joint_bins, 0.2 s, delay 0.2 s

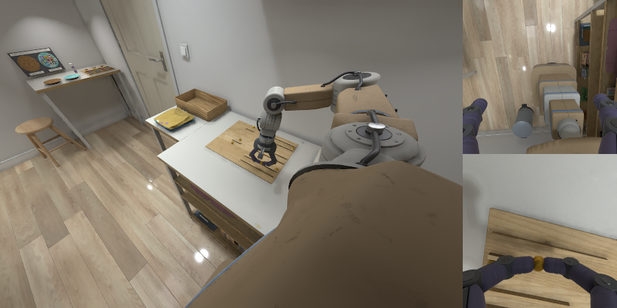R joints 79 84 -95 107 -74 -6 97, 267 -511 48, 1 0 -100, 97 26 1, 7, tips 0 -13 129, 0 10 129. L joints 156 0 -136 82 -59 70 -106, 384 142 410, 0 0 -100, 0 -100 0, 126, tips 0 75 146, 0 -74 147. Torso joints 512. Base. Head -50 45. Camera 72 -65 583, 45 -54 -71, -77 -64 0

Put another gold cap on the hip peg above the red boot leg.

129 160 119 141 135 126 102 0 128 128 128 128 128 128 129 127 127 126 128 130 127 255 128 128 128 128 128 128 126 128 128 128 128 128
